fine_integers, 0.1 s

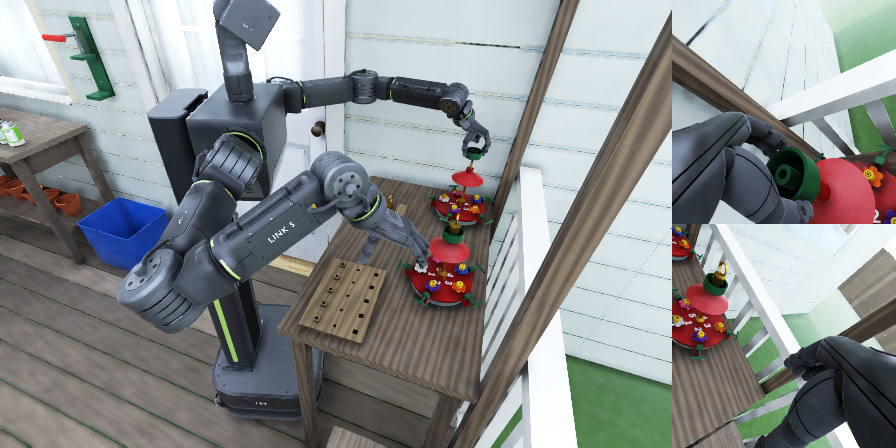R 402 -380 341, 0 0 -100, 99 17 0, 81, tips 13 -10 103, 18 89 104, 3 90 105, -11 90 102, -24 88 86. L 716 217 250, 2 -1 -100, -98 -21 -2, 45, tips 13 -10 104, 20 -68 105, 5 -68 105, -9 -36 47, -18 -35 43. Base. Camera 331 -835 774, -5 78 -62, 100 6 0
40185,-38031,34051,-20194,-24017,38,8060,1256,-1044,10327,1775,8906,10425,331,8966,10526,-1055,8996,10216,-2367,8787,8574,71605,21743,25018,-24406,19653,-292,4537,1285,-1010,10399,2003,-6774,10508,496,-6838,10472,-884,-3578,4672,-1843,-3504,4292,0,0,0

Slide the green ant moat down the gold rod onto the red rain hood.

40177,-38041,34039,-20195,-24019,43,8060,1252,-1034,10329,1776,8898,10428,330,8961,10529,-1056,8989,10218,-2367,8783,8577,71909,21814,24146,-24405,19653,-288,3043,1388,-2581,10172,1942,-5996,10446,494,-6052,10411,-900,-3594,4632,-1808,-3509,4310,10,7,4
